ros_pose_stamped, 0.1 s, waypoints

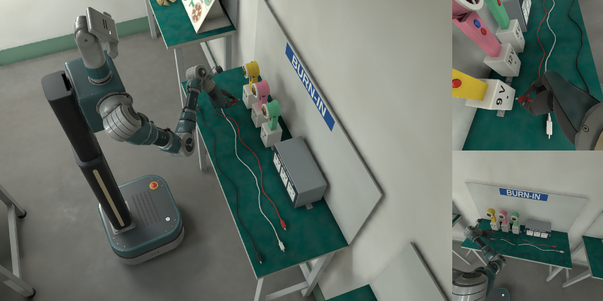R 568 26 852, 74 10 -66, -18 -92 -34, 1, tips 15 36 125, 16 58 126, 7 45 62, -10 43 56, -22 42 51. Base. Camera 21 -1095 2396, 22 49 -84, 91 -42 0
pose: {position: {x: 0.5679, y: 0.0262, z: 0.8517}, orientation: {x: -0.899, y: 0.155, z: -0.391, w: 0.124}}
gripper: {position: 0.0011}
thumb: {thumb_x: 0.0154, thumb_y: 0.0356, thumb_z: 0.1250}
index: {index_x: 0.0156, index_y: 0.0584, index_z: 0.1264}
middle: {middle_x: 0.0065, middle_y: 0.0451, middle_z: 0.0621}
ring: {ring_x: -0.0099, ring_y: 0.0433, ring_z: 0.0557}
little: {little_x: -0.0219, little_y: 0.0418, little_z: 0.0508}
base: {forward: 0.0000, left: 0.0000, turn_left: 0.000}

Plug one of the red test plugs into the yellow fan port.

pose: {position: {x: 0.5837, y: 0.0239, z: 0.8534}, orientation: {x: -0.895, y: 0.145, z: -0.402, w: 0.129}}
gripper: {position: 0.0001}
thumb: {thumb_x: 0.0169, thumb_y: 0.0494, thumb_z: 0.1206}
index: {index_x: 0.0177, index_y: 0.0444, index_z: 0.1216}
middle: {middle_x: 0.0064, middle_y: 0.0452, middle_z: 0.0630}
ring: {ring_x: -0.0102, ring_y: 0.0428, ring_z: 0.0552}
little: {little_x: -0.0212, little_y: 0.0409, little_z: 0.0514}
base: {forward: 0.0000, left: -0.0001, turn_left: 0.000}
